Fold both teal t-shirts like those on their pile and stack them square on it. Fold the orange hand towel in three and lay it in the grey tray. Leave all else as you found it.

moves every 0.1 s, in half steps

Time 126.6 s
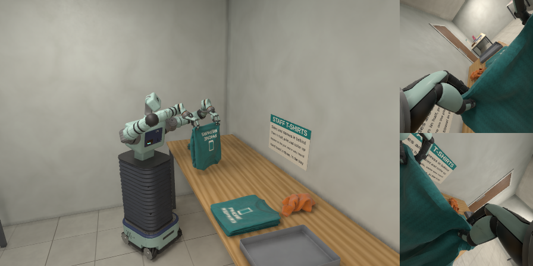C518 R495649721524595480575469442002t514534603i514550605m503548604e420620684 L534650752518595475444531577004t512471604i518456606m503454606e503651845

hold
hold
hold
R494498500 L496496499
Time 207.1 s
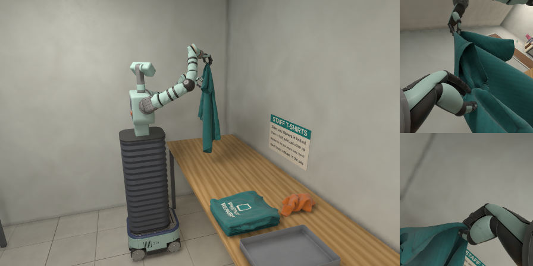C518 R520537786526587541582458539000t515536603i517547605m503544603e482567713 L508585824559571462440570538020t513475604i517443605m503442606e425617885

Li500497501m501504499
Li500502500
Li500505499m500501500
Li501505499
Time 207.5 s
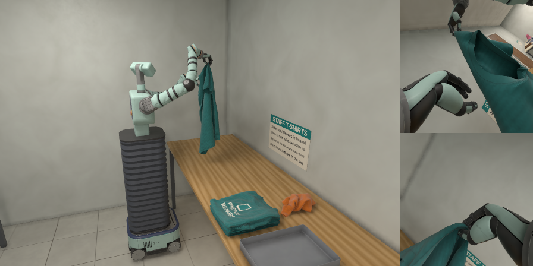C518 R520537786526587541582458539000t515536603i517547605m503544603e482567713 L508585824559571462440570538018t513476604i517443605m504446605e425617885

hold
L499496496
Li500501500
L499498496
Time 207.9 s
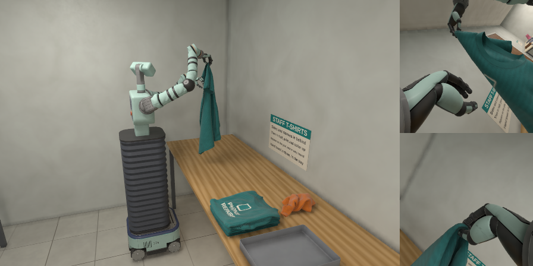C518 R520537786526587541582458539000t515536603i517547605m503544603e482567713 L508585824559571462440570538017t513476604i518445605m504446605e425617885

L497498497
hold
hold
hold
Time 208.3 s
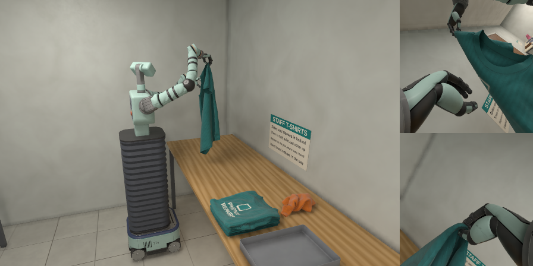C518 R520537786526587541582458539000t515536603i517547605m503544603e482567713 L508585824559571462440570538017t513476604i518446605m504446605e425617885

Lt500504500i500496500m499496500
Lt500505500m499495500
hold
Lt500502500
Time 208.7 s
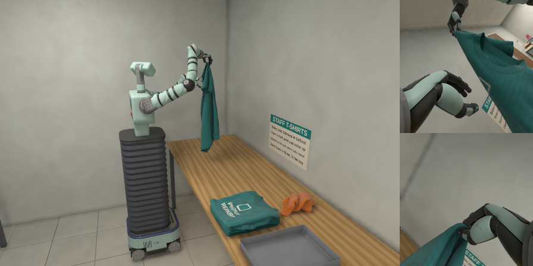C518 R520537786526587541582458539000t515536603i517547605m503544603e482567713 L508585824559571462440570538026t513480604i518442605m503441605e425617885

Lt500503500i500497500m500497500
Lt500505500i500495500m500496500
Lt500504500
hold
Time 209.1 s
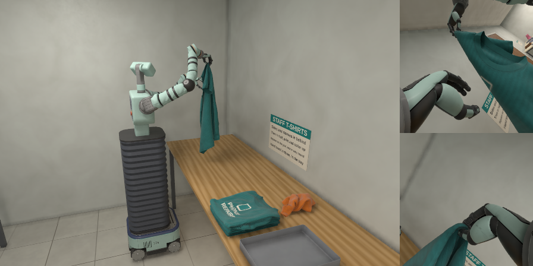C518 R520537786526587541582458539000t515536603i517547605m503544603e482567713 L508585824559571462440570538034t513484604i518437605m503438605e425617885

Lt500503500i500497500m500497500
Lt500505500i500495500m500495500
hold
hold
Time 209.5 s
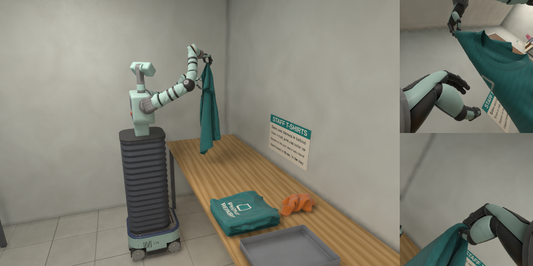C518 R520537786526587541582458539000t515536603i517547605m503544603e482567713 L508585824559571462440570538043t512488604i518433605m503433605e425617885

hold
hold
L496498501t500501500i500499500m500499500
L488500510499500504500
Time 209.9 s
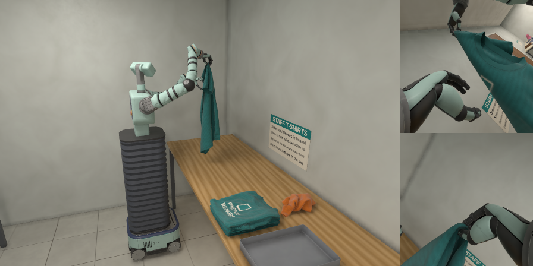C518 R520537786526587541582458539000t515536603i517547605m503544603e482567713 L508585824559571462440570538044t512489604i518432605m503432605e425617885

L479504520496500509500t500503500i500497500m500497500
L468510534495500514500i500498500
L462514542495500518500t500503500i500498500m500497500e462500527
L462516542493500521500i500498500e461502525
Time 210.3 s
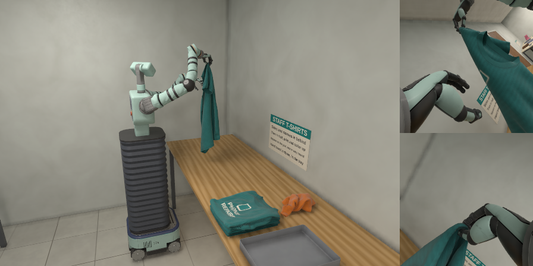C518 R520537786526587541582458539000t515536603i517547605m503544603e482567713 L501588832551576459432564535050t512492604i518430605m503429605e418617890

L465518539491500521500t500502500e466500520
L472518533491500521500
L479520529489500522500
L482522526489498520500
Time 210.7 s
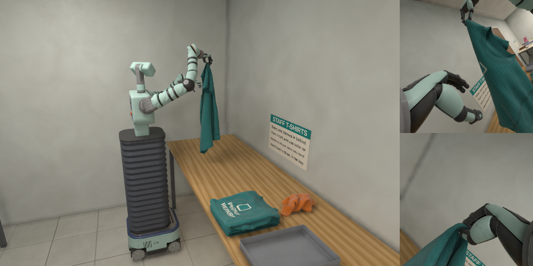C518 R520537786526587541582458539000t515536603i517547605m503544603e482567713 L495594840538579453422555530052t512493604i518428605m503429605e410617894

L482524524489500520500
L482524524487500520500
L484524525484498519500
L484526525484498519500
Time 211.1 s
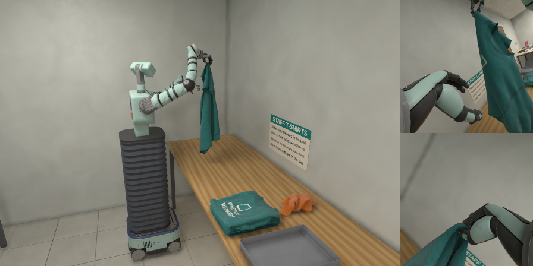C518 R520537786526587541582458539000t515536603i517547605m503544603e482567713 L491600846527578444415546523052t512493604i518428605m503429605e404619897

L485528521484498519500
L486528518484498519500
L486528518484498517500
L488530518482498517500
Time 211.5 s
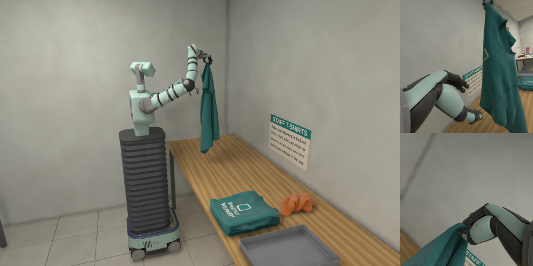C518 R520537786526587541582458539000t515536603i517547605m503544603e482567713 L488607850518574435409537517052t512493604i518428605m503429605e399621898

L490532515482498517500
L491532513480496516500
L492534510480496516500
L494536508480496516500
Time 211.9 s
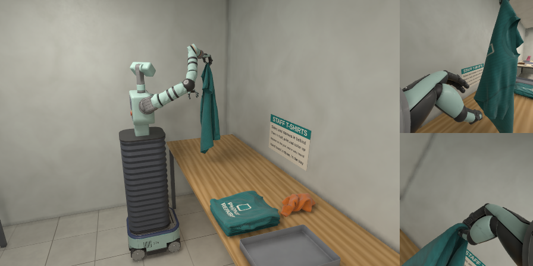C518 R520537786526587541582458539000t515536603i517547605m503544603e482567713 L486615853511564424404527509052t512493604i518428605m503429605e395626898

L495534505481496514500
L496524501484498511500
L498514499490498507500
L497506497
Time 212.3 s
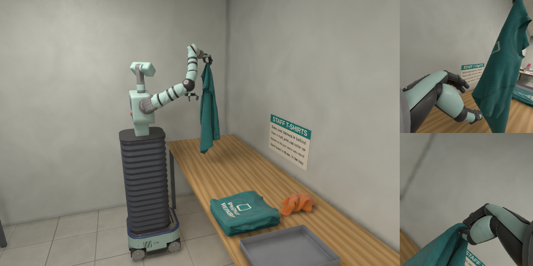C518 R520537786526587541582458539000t515536603i517547605m503544603e482567713 L486620854508556418402521504052t512493604i518428605m503429605e393630897

hold
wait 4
R498496494
hold
hold
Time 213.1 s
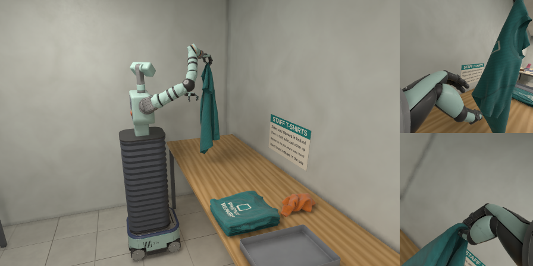C518 R520537786526587541582458539000t515536603i517547605m503544603e482567713 L486620854508556418402521504052t512493604i518428605m503429605e392630897

R497498497
hold
hold
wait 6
R499496498500504500500 L498500494498496501500
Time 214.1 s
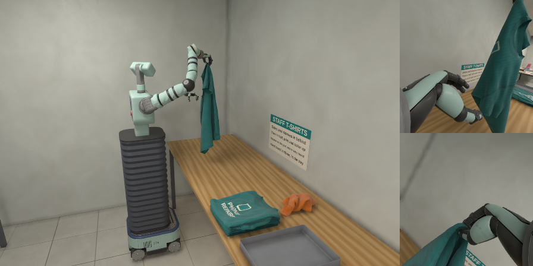C518 R520537786526587541582458539000t515536603i517547605m503544603e482567713 L486620854509556418402521504052t512493604i518428605m503429605e392630897

R502496501500508500500 L497502488495490504500
R505496505500514500500 L496504485491484505500
R508496506500518500500 L496508485489480505500
R508498506500520500500 L496510485489478505500
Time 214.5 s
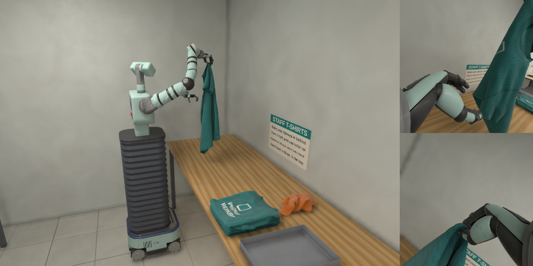C518 R522537788530588538586458529000t515536603i517547605m503544603e481565715 L486622851517551416402517490052t512493604i518428605m503429605e388631897

R507498509500520500500 L497510482489478505500
R507498509499520498500 L499510480488478503500
R508500506499520498500 L499510480488476503500e484504500
R508500508502520499500 L500508479488476503500
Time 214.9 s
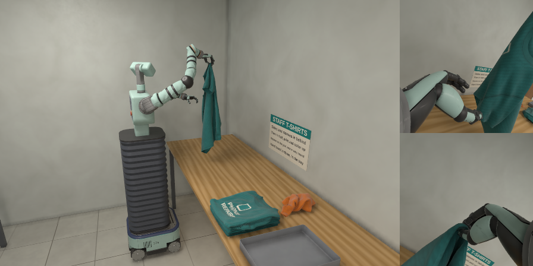C518 R525538790536588532589458516000t515536603i517547605m503544603e480562719 L487625848531544416405512471052t512493604i518428605m503429605e384631898

R508498508502522499500 L500508477490476501500
R508498506500522500500 L500508477490476501500
R504498507500522500500 L500508477490476501500
R505500509499522498500 L500506477489476499500
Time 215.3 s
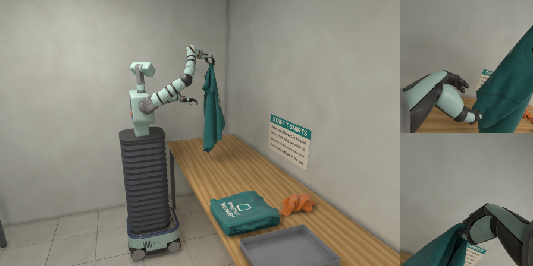C518 R527538792539588527591458502000t515536603i517547605m503544603e477560725 L487627844544538419411509455052t512493604i518428605m503429605e382636896

R507500509499522498500 L502506477489476499500
R506500507500522500500 L504508476489476499500
R506498507500522500500 L504508476491474498500
R504500507499522498500 L504506476491474496500
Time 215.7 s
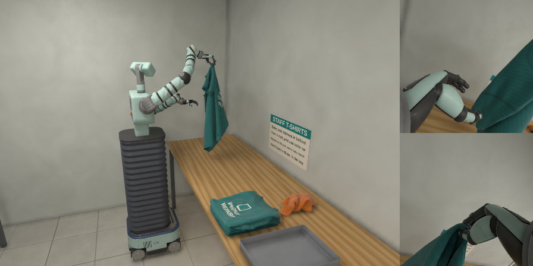C518 R529539795544588518590458485000t515536603i517547605m503544603e474557733 L489629839562530427423505437052t512493604i518428605m503428605e386651887

R502500508501522498500 L506506476491474496500
R504500507502524499500 L508506475493474496500
R505500509500524500500 L508506475493474496500
R505502509499524498500 L510506475493474496500
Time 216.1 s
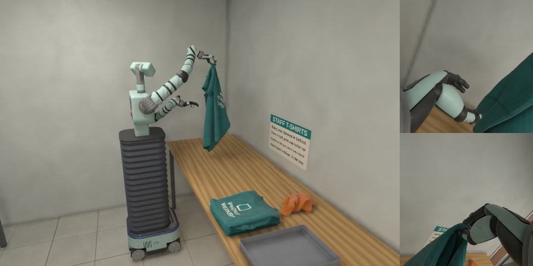C518 R531540798547588510585458469000t515536603i517547605m503544603e469556742 L492631835576523439437502422052t512493604i518428605m503428605e390665872

R503500510499524498500 L511506474493474496500
R503500510500524500500 L511506474495474495500e522536423
R502502508499522498500 L510504475495474495500e520528428
R497500503499514498500 L507502479495480497500
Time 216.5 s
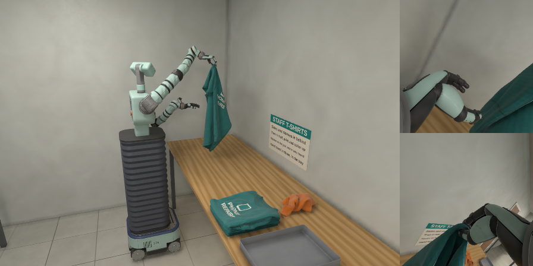C518 R532541800548588502579458455000t515536603i517547605m503544603e459554756 L495632830587518454453500412052t512493604i518428605m503428605e395674854

R496496499499506498500 L505500486498488499500
R497496497 L502500491499494498500
hold
hold
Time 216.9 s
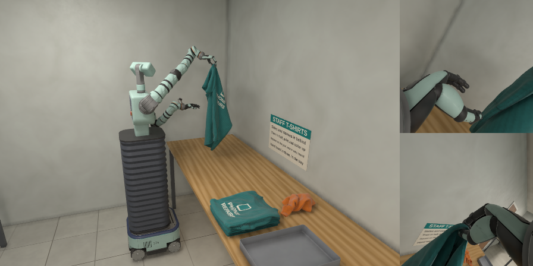C518 R532541800548588501578458454000t515536603i517547605m503544603e456554759 L495633829589517457457500410052t512493604i518428605m503428605e396675849

hold
hold
hold
hold
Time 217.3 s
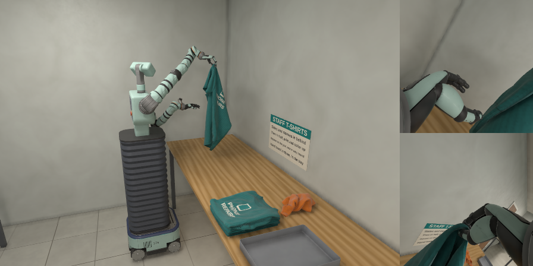C518 R532541800548588501578457454000t515536603i517547605m503544603e456554759 L495633830589517457457500410052t512493604i518428605m503428605e396675849

L499496496
hold
hold
hold
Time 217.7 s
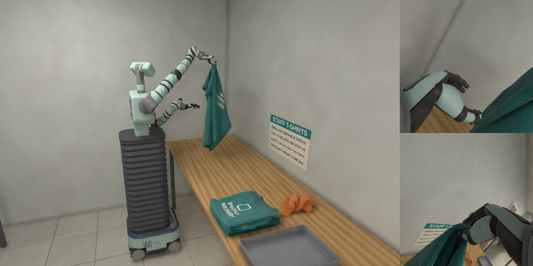C518 R532541800548588501578457454000t515536603i517547605m503544603e456554759 L496633829589517457457500410052t512493604i518428605m503428605e396675849

hold
hold
hold
hold
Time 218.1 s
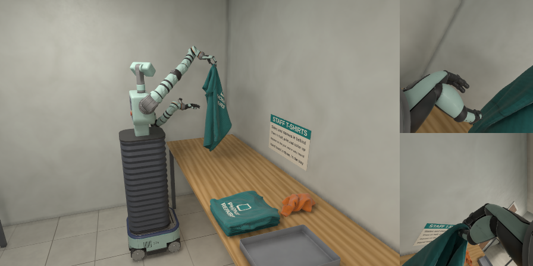C518 R532541800548588501578457454000t515536603i517547605m503544603e456554759 L496633829589517457457500410052t512493604i518428605m503428605e396675849

hold
hold
hold
hold
hold
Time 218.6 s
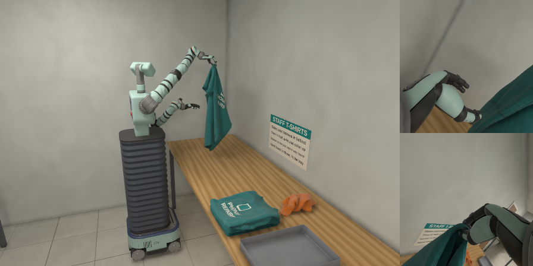C518 R532541800548588501578457454000t515536603i517547605m503544603e456554759 L496633829589517457457500410052t512493604i518428605m503428605e396675849

hold
hold
hold
hold
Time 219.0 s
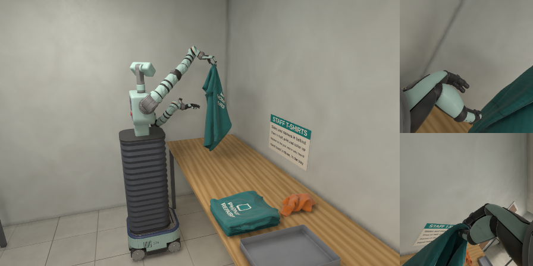C518 R532541800548588501578457454000t515536603i517547605m503544603e456554759 L496633829589517457457500410052t512493604i518428605m503428605e396675849

hold
hold
hold
hold
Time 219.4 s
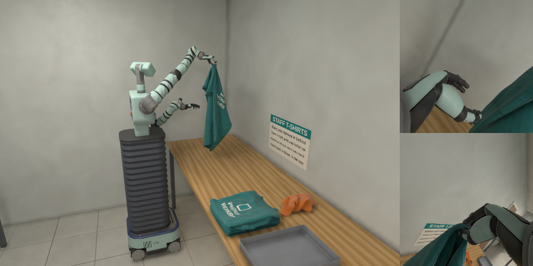C518 R532541800548588501578457454000t515536603i517547605m503544603e456554759 L496633829589517457457500410052t512493604i518428605m503428605e396675849

hold
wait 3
L504498491500494500500t500499500i500501500m501501500
L512500484499488498500t500496500i500503500m501503500
L520500476499484498500m500501500e525500470
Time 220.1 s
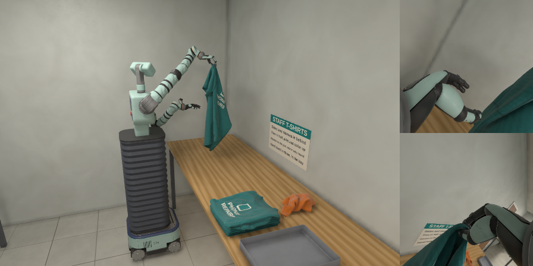C518 R532541800548588501578457454000t515536603i517547605m503544603e456554759 L497633828591517461461500408050t512492604i518429605m504429605e398676845

L526502472499482496500t501490500i499506500m500503500e535494476
L529502471499480496500t500496500i500504500m500504500e535494468
L530502475499480496500t500496500i500503500m500502500
L531498477499484496500t500490499i500507500m500505500
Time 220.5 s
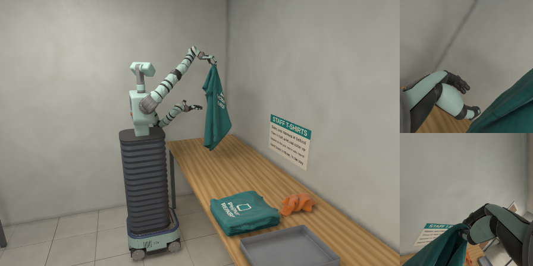C518 R532541800548588501578457454000t515536603i517547605m503544603e456554759 L504634823596514475475500403040t513486604i518434605m504433605e405674838

L533500476501488498500t500498500i500503500
L533498478501490498500t500497500i500503500m500502500
L534498482499492498500t500494499i500505499m500503499
L534500488499492498500t500502500i500500501m500502500e531484485
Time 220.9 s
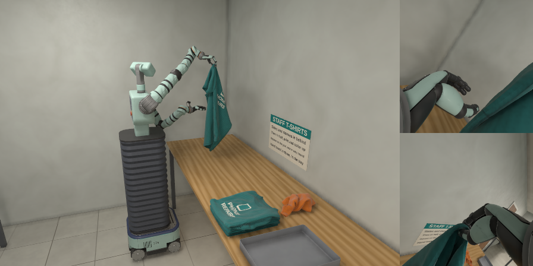C518 R532541800548588501578457454000t515536603i517547605m503544603e456554759 L512634819598512483483500402030t513480604i518439605m504436605e412672831

L535498490499494498500i500499500e535480499
L537496492499496498500e536478502
L535498492e535478505
L526498495500498500500e526482505
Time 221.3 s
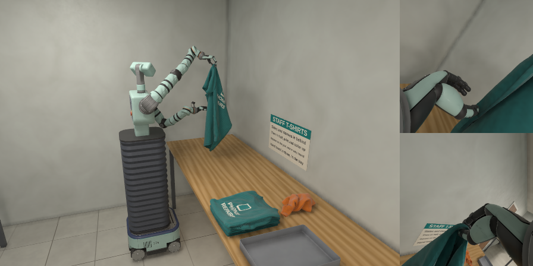C518 R532541800548588501578458454000t515536603i517547605m503544603e456554759 L521634818599511487486500401032t513483604i518438605m504438605e420667831

L516496498
L506496498
hold
hold
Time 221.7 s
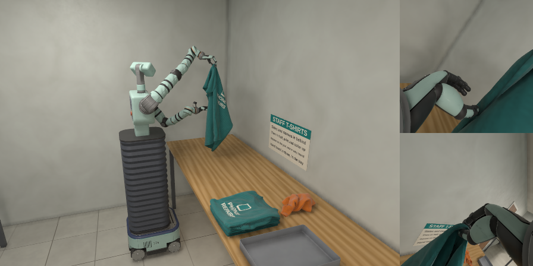C518 R532541800548588501578458454000t515536603i517547605m503544603e456554759 L524634818599511487487500401032t513483604i518438605m504438605e422666831

hold
hold
hold
hold
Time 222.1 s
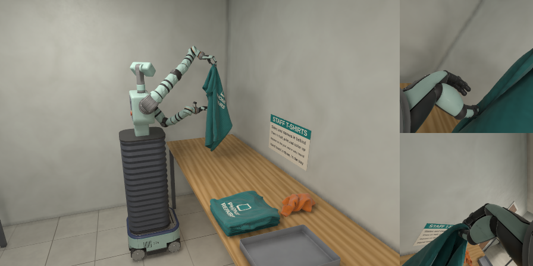C518 R532541800548588501578458454000t515536603i517547605m503544603e456554759 L524634818599511487487500401033t513483604i518438605m504438605e422666831

hold
hold
hold
L492498500500502500500
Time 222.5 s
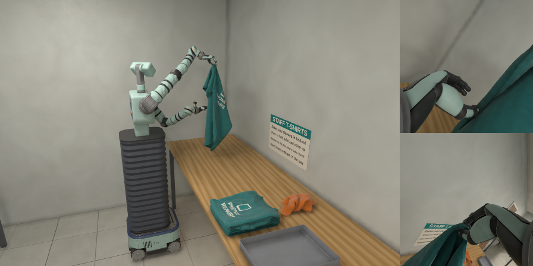C518 R532541800548588501578458454000t515536603i517547605m503544603e456554759 L524634818599511487487500401033t513483604i518438605m504438605e422666831

L488498501
L482498501501504502500
L477498500501506504500
L478500496499506504500
